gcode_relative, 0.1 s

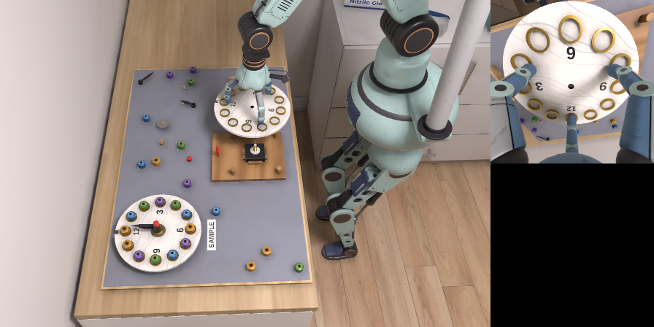R 407 87 132, 1 0 -100, 69 72 1, 120, tips 0 -68 147, 58 33 147, -60 34 146. Base. Camera 469 1031 1126, -3 -59 -81, -100 4 0

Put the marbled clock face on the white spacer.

G91 G1 X-0.6 Y22.0 Z-0.8 A0.1 B0.0 C3.0 S104.8
